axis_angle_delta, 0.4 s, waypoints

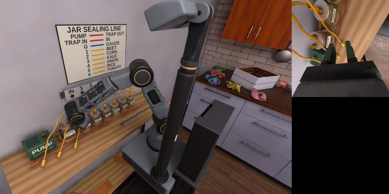R 399 295 167, 38 -26 -89, -87 -43 -25, 30. Base. Camera -214 551 757, 51 -68 -53, -76 -65 10

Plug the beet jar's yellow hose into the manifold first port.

position: 1.5 5.1 -7.6; rotation: -0.29 0.03 0.96 12.9
